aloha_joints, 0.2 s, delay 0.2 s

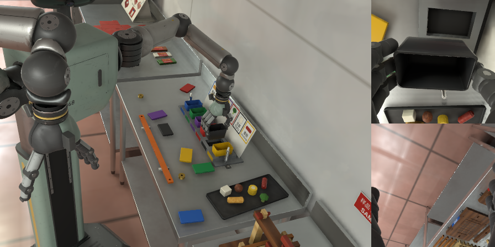R joints -15 147 35 100 -84 55 40, 455 -310 549, 0 0 -100, 0 100 0, 126, tips 0 -75 145, 23 74 147, 0 74 147, -23 74 147. L joints 87 102 -103 108 -74 -4 -25, 303 576 135, 0 0 -100, 50 87 0, 81, tips 0 51 145, 23 -47 147, 0 -47 147, -23 -47 147. Torso joints 816. Base. Camera 961 -611 1101, -47 67 -58, 77 63 11
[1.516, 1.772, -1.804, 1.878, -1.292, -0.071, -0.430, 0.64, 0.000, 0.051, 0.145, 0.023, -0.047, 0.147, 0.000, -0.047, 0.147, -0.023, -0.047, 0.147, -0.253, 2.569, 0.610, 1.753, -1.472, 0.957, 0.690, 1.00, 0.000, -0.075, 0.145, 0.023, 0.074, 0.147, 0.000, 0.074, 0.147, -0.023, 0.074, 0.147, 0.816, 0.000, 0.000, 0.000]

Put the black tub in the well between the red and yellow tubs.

[1.449, 1.754, -1.903, 1.722, -1.117, -0.048, -0.583, 0.52, 0.000, 0.041, 0.145, 0.023, -0.041, 0.147, 0.000, -0.041, 0.147, -0.023, -0.040, 0.147, -0.254, 2.565, 0.610, 1.755, -1.469, 0.954, 0.693, 1.00, 0.000, -0.075, 0.145, 0.023, 0.074, 0.147, 0.000, 0.074, 0.147, -0.023, 0.074, 0.147, 0.817, 0.000, 0.000, 0.000]
